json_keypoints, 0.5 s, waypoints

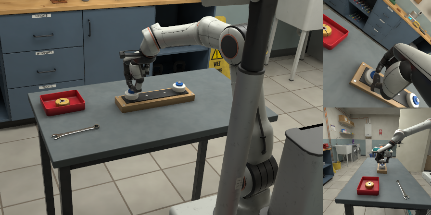R 685 128 71, 0 1 -100, 100 3 0, 0, tips 24 52 154, 26 80 157, 9 64 89, -14 61 80, -31 59 73. Camera -655 622 791, 79 -37 -49, -39 -92 6
{"arm": {"points": [685.7, 127.1, 191.1, 675.3, 127.8, 71.2, 695.3, 128.4, 71.1], "thumb": [24.4, 52.1, 153.9], "index": [26.0, 80.1, 156.5], "middle": [9.3, 63.9, 89.4], "ring": [-14.5, 61.3, 80.0], "little": [-31.3, 59.2, 72.6]}}

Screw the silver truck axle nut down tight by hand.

{"arm": {"points": [683.0, 129.1, 190.3, 674.5, 133.9, 70.3, 691.1, 122.8, 70.3], "thumb": [24.9, 57.1, 151.8], "index": [26.9, 74.5, 154.2], "middle": [9.3, 64.0, 89.3], "ring": [-14.1, 60.9, 80.4], "little": [-30.7, 59.1, 72.5]}}
